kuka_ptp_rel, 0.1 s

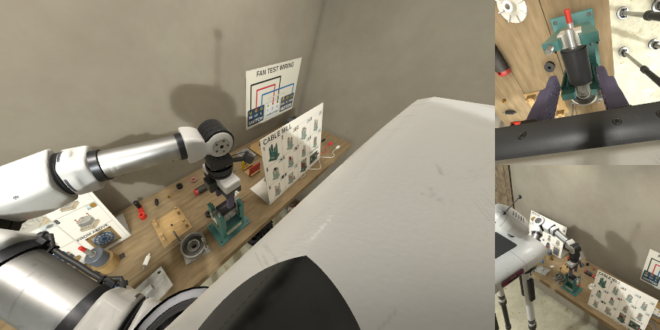R joints -34 109 77 134 68 86 -12, 503 -199 178, 0 0 -100, -100 -1 0, 49. Torso joints 662. Base. Camera 231 -54 607, 54 -48 -69, -66 -75 0

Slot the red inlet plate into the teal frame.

PTP_REL {A1 1.12, A2 0.41, A3 -2.91, A4 -2.50, A5 -2.12, A6 2.83, A7 0.15}
GRIP(22.4)
